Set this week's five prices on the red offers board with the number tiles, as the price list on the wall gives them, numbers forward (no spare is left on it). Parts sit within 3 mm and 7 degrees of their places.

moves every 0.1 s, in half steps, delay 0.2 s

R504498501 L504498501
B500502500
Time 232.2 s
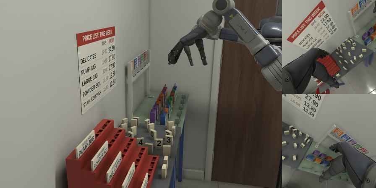C517 R550568617500600500407500536096t515488623i521606624m504606625r487607622l472604602e605532679 L545549522500600500593500464096t515512623i521394624m504394625r487393622l472396602e611549473

B501506500
B502513500
B503520499
B504526499
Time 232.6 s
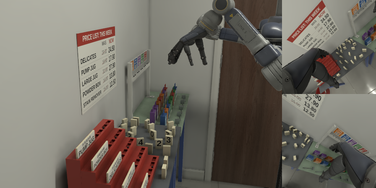C517 R549568615500600500407500536096t515488623i521606624m504606625r487607622l472604602e603532676 L544548521500600500593500464096t515512623i521394624m504394625r487393622l472396602e610549470

B505531499
B506537499
B507542498
B507546498
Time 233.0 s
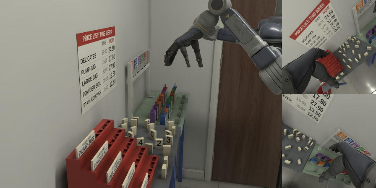C517 R542568603500600500407500536096t515488623i521606624m504606625r487607622l472604602e597532665 L536548509500600500593500464096t515512623i521394624m504394625r487393622l472396602e602549458

B507550499
B508553499
B509556498
B509559498
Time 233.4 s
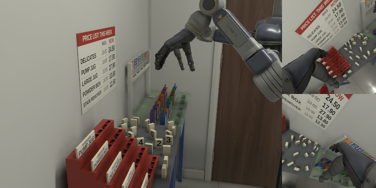C517 R531568584500600500407500537096t515488623i521606624m504606625r487607622l472604602e586532646 L525548490500600500593500464096t515512623i521394624m504394625r487393622l472396602e591549439

B509561498
B510562498
B510562498
B509562498
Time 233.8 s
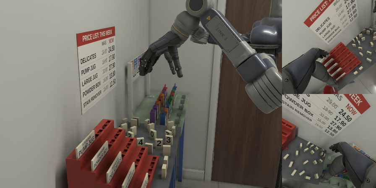C517 R517568561500600500407500537096t515488623i521606624m504606625r487607622l472604602e573532623 L511549467500600500593500463096t515512623i521394624m504394625r487393622l472396602e576549416

B509561498
B509559498
B509556498
B508553498
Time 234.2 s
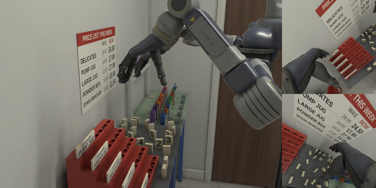C517 R505568541500600500407500538096t515488623i521606624m504606625r487607622l472604602e563532605 L498549447500600500593500462096t515512623i521394624m504394625r487393622l472396602e565549399

B508550498
B507546499
B507542499
B506537499
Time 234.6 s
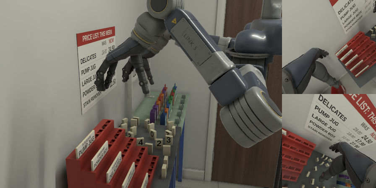C517 R493568522500600500408500538096t515488623i521606624m504606625r487607622l472604602e551532585 L485549427500600500592500462096t515512623i521394624m504394625r487393622l472396602e552549378

B505531499
B504525499
B503520499
B502514500
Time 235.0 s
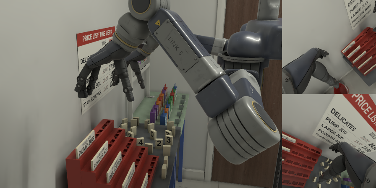C517 R484568507500600500408500539096t515488623i521606624m504606625r487607622l472604602e541532568 L476549413500600500592500462096t515512623i521394624m504394625r487393622l472396602e541549362

B501507500
hold
hold
hold
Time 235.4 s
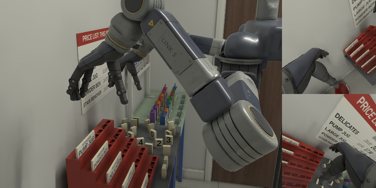C517 R482568504500600500408500539096t515488623i521606624m504606625r487607622l472604602e539532565 L474549410500600500592500461096t515512623i521394624m504394625r487393622l472396602e539548358

Ri499500500m500493500r500499500
Ri497500500m500467494r500480501l501492504
Ri495500500m501444473r501448487l503463506
Ri495500500m502448456r502437457l507439486
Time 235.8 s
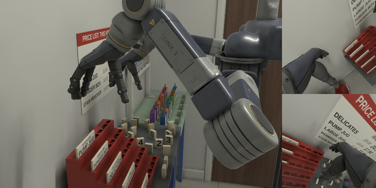C517 R482568505500600500408500539096t515488623i520606624m504595625r487602622l472603603e539532565 L474548410500600500592500462096t515512623i521394624m504394625r487393622l472396602e539549359

Rm501471460r502457447l507445457
Rm501491478r502485460l504473453
Rm501498493r501498486l501496471
Rm500500494r500500498l500500493
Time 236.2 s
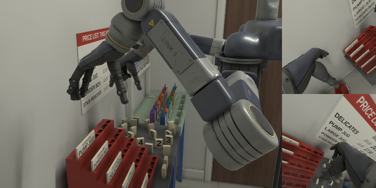C517 R482568504500600500408500539072t515488623i515605624m506544580r490540572l479538570e539532565 L474548410500600500592500462096t515512623i521394624m504394625r487393622l472396602e539549358

Rm500500495r500500497l500500497
Rl500500498
Rr500500498
Rr500500499
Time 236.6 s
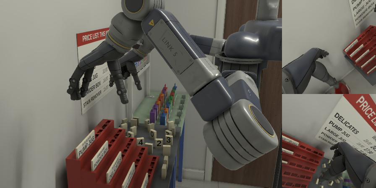C517 R482568504500600500408500539072t515488623i515605624m506544575r490540568l479539561e539532565 L474549410500600500592500462096t515512623i521394624m504394625r487393622l472396602e539549358

R507498505499502497500t500505502i500489502
R514498512497512492500t500512502i500483502
R524500525493526486500t500511501i500484501e506490507
R544508546485544479500t500512500i500489500e521466522
R564518565481564477500t500509500i500489500e540448540
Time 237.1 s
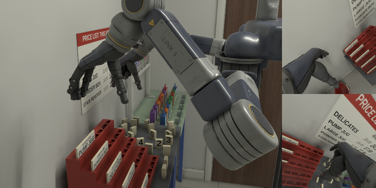C517 R484568506504600498411505545057t515496625i515592626m506543574r490540567l479539560e540532565 L474549410500600500592500462096t515512623i521394624m504394625r487393622l472396602e539549358

R583540579485576483500t500511500i500488500e551456551
R594564583494582493500t500512500i500489500e553476551
R595580581508584501500t500510500i500488500e543476537
R587588572519578506500t500510500i500488500e520484515
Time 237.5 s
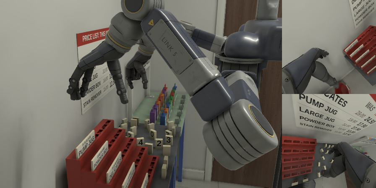C517 R496573518513598483438521576041t515506625i515580626m506543574r490540567l479539560e547524573 L474548410500600500592500461096t515512623i521394624m504394625r487393622l472396602e539549358

R571590554528564505500t500509500i500494500e489498489
R552590538529548503500t500510500i500495500e469504470
R528590522521526502500e464522471
R513590510511510500500t500509498i501487497m500500499r500500498l500500499e467546480
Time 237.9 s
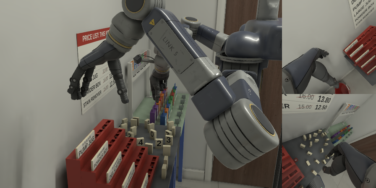C517 R514592534501600490490510599021t515519625i515567626m506543574r490540567l479539560e552521577 L475548410500600500592500462096t515512623i521394624m504394625r487393622l472396602e539549358

R507590505503504499500t500504500i500499500m500500501r500500499l501500500e475552488
R504588501m500500501e478552489
R502584501t500500501i499506501r500500501
R502574501e489562496
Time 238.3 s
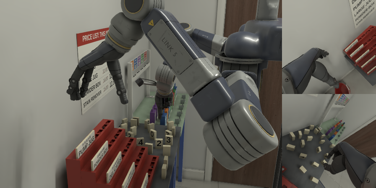C517 R518615537500600500503500600009t515528624i516561625m506543574r490540565l479539559e544532572 L474549410500600500592500462096t515512623i521394624m504394625r487393622l472396602e539549358

R503554499
R504532500
R504514501
hold
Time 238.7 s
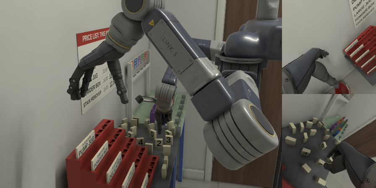C517 R518629537500600500503500600011t515528625i515564625m506543575r490540566l479539560e542541571 L474549410500600500592500462096t515512623i521394624m504394625r487393622l472396602e539549358

hold
hold
hold
hold
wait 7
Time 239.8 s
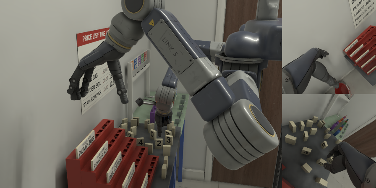C517 R518630537500600500503500600011t515528625i515564625m506543575r490540566l479539560e542542571 L474549410500600500592500462096t515512623i521394624m504394625r487393622l472396602e539549358

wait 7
R504498501
hold
hold
R502508501
R501518503
R501526503
R502530501
R502528501
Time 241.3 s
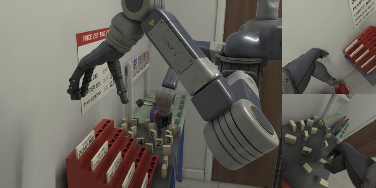C517 R518632537500600500503500600011t515528625i515564625m506543575r490540566l479539560e542544571 L474549410500600500592500462096t515512623i521394624m504394625r487393622l472396602e539549358

R504522501t500506499i500496500
R504516500t500507499e496506494
R502510501t500506500i501495500
Rt500504500i501495500
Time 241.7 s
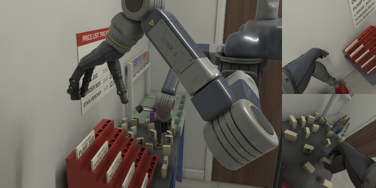C517 R518639537500600500503500600008t515531624i515563625m506543575r490540566l479539560e541548570 L474549410500600500592500462096t515512623i521394624m504394625r487393622l472396602e539549358

R502500501t500499500i500499500
R504498501t500504498i500495498m500500498r500500498l500500499
R504496500t501506498i501493498m500500497r500500497l500500497
R503484499t501508498i501493498m500500497
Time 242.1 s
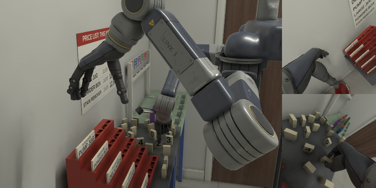C517 R518640537500600500503500600003t515534625i516560626m506543575r490540566l479539560e541548569 L474548410500600500592500462096t515512623i521394624m504394625r487393622l472396602e539549358

R500468496500496500500m500500497r500500497l501500497
R498444478501484503500m500500497r500500497l501500497e493464495
R495428453501472503500m500500497e486450481
R486442421500454504500m500500497r500500497l500500498e474462462
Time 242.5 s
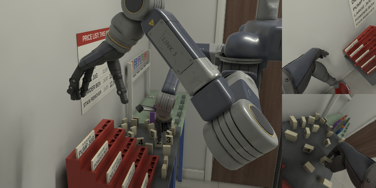C517 R517636537500600500502500600002t515534624i516559625m506544572r490540563l479539557e541546570 L474549410500600500592500462096t515512623i521394624m504394625r487393622l472396602e539549358

R479466397500436506500e466480439
R477486381498426506500m500500497r500501498l500501499e465486427
R473494375498422506500e468486429
R473498375495420507500e476490436
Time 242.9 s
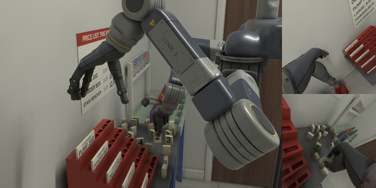C517 R514624517496600499461499592002t515534624i516559625m506544568r490540560l479539554e534537557 L474549410500600500592500462096t515512623i521394624m504394625r487393622l472396602e539549358

R475500376495420507500m500501498r499501499l500501499e482492448
R475500384493426506500e489494459
R477502396494434504500e492498467
R483514424494452504500r500501499e494508478
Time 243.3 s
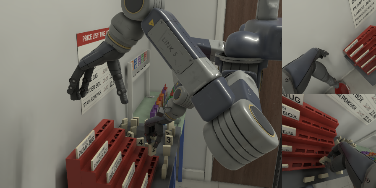C517 R507624488494600494415498553003t515534624i516559625m506544565r490541559l479540553e530535544 L474549410500600500592500462096t515512623i521394624m504394625r487393622l472396602e539549358

R489526452495470502500
R496534479497484501500
R500532496
R502520501
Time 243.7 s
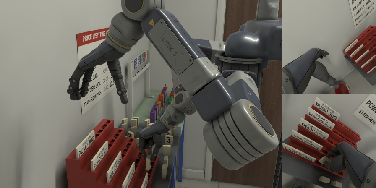C517 R504627474495599489403498525003t515534624i516559625m506545565r490542558l478541553e529537540 L474548410500600500592500461096t515512623i521394624m504394625r487393622l472396602e539549358

hold
hold
hold
hold
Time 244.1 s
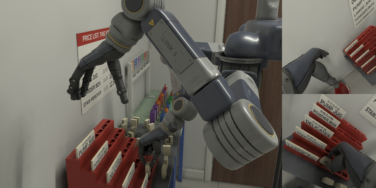C517 R504631473495599489403498522003t515534624i516559625m506545565r490542558l479541553e529541539 L474549410500600500592500462096t515512623i521394624m504394625r487393622l472396602e539549358

R501500503
R501506503497502501500
R501510503497504501500
R501510503
R504508501
R506506502
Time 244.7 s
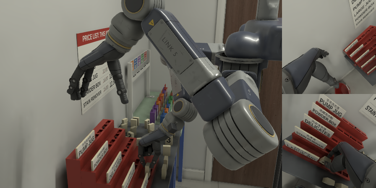C517 R503633473495599487403498524003t515534624i516559625m506545565r490542558l479541553e529543540 L474549410500600500592500462096t515512623i521394624m504394625r487393622l472396602e539549358

R505502504
R502502501506500500500e496496483
R500504496514500497500e493496465
R499506491517500496500
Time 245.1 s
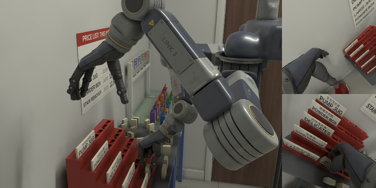C517 R504634473495599488403498524003t515534624i516559625m506545565r490542558l479541553e529544540 L474549410500600500592500462096t515512623i521394624m504394625r487393622l472396602e539549358

R501506492512500496500
R501508496507500499500
R502504501
hold
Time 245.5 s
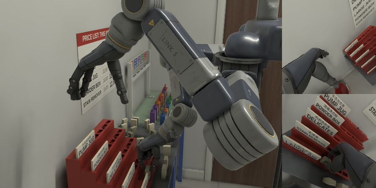C517 R504636472497600498403498524003t515534624i516559625m506545565r490542558l479541553e528543533 L474549410500600500592500462096t515512623i521394624m504394625r487393622l472396602e539549358

hold
hold
R502502501t501505499i501496499
Rt500502500i500499500
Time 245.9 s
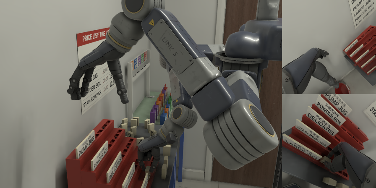C517 R503636472497600499403497524003t515534624i516559625m506545565r490542558l479541553e528544532 L474549410500600500592500461096t515512623i521394624m504394625r487393622l472396602e539549358

Rt500499500i500501500
Rt500498500i499502500
R502498501t500497500i499503500
R502494501t500496500i499504500
R504484501t500497500m500500501r500500501l500500501
R503470503m500501503r500500502e500476504 Le500498500
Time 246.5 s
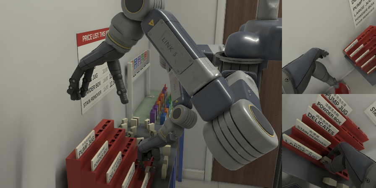C517 R503636472497600499403497524008t515531624i515562626m506545565r490542558l479541553e528544532 L474549410500600500592500462096t515512623i521394624m504394625r487393622l472396602e539549358

R503454514500498496500m500499507r500497504l501498503e504462523
R504446532497492490500r500499506l501497503e510452549
R505460562496484483500m500500503l501498503e521452586
R506480591496476477500m500500502l500500502e535458611
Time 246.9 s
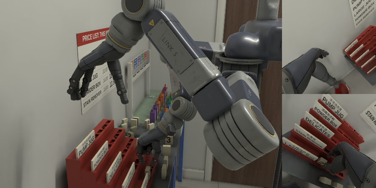C517 R504627475501600498402501521010t515529624i515565626m506544571r490540562l479539555e529536538 L474549410500600500592500462096t515512623i521394624m504394625r487393622l472396602e539548358

R511494612497468471500m500500502r500500502l500500502e552460622
R513498624499460470500m500499503r500500502e565460617
R513498624502456473500l500500502e568464599
R512498621502454479500e569474582
